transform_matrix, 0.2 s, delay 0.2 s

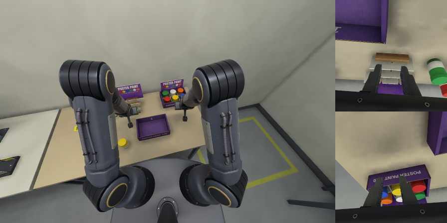R 518 -110 147, 47 3 -88, -5 100 0, 30. L 493 243 125, 47 11 -88, -20 98 1, 34. Base. Head -1 55. Camera 45 -1 787, 57 -1 -82, -2 -100 0
right matrix: -0.881 -0.048 0.470 0.518 -0.040 0.999 0.026 -0.110 -0.471 0.004 -0.882 0.147; gripper: 0.030
left matrix: -0.860 -0.201 0.470 0.493 -0.171 0.980 0.106 0.243 -0.481 0.011 -0.876 0.125; gripper: 0.034
base: 0.000 0.000 0.000
head: -0.025 0.962

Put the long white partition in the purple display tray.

right matrix: -0.881 -0.048 0.470 0.518 -0.040 0.999 0.026 -0.109 -0.471 0.004 -0.882 0.147
left matrix: -0.860 -0.201 0.470 0.493 -0.171 0.980 0.106 0.244 -0.482 0.010 -0.876 0.124
base: 0.090 0.044 -0.002
